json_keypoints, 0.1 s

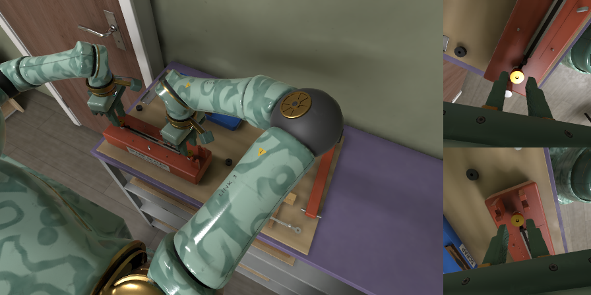R 410 -77 125, 0 -1 -100, -99 12 0, 28. L 411 162 113, -1 1 -100, -97 -26 1, 28. Base. Camera 101 -322 739, 48 23 -85, 44 -90 1
{"right": {"points": [409.6, -75.8, 245.0, 433.5, -79.7, 125.1, 386.1, -73.8, 125.0]}, "left": {"points": [411.5, 160.8, 233.0, 387.5, 155.3, 113.2, 433.8, 167.7, 112.9]}, "base": [0.0, 0.0, 0.000]}

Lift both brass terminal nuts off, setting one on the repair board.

{"right": {"points": [409.7, -76.5, 226.5, 432.9, -83.5, 106.6, 386.6, -71.4, 106.5]}, "left": {"points": [412.0, 160.8, 222.5, 387.5, 158.2, 102.7, 434.9, 164.9, 102.4]}, "base": [0.0, 0.1, 0.000]}
